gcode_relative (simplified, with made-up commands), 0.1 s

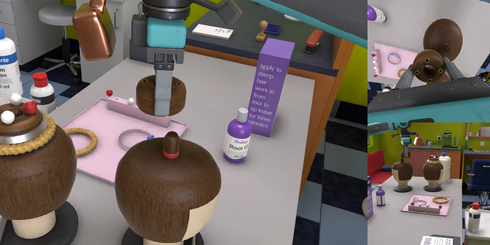R 587 -240 289, 0 0 -100, -1 100 0, 71. Camera 603 240 549, -9 -84 -54, -99 6 8

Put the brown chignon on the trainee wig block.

G91 G1 X-4.2 Y14.2 Z-0.2 A0.0 B0.0 C0.0 S71.0
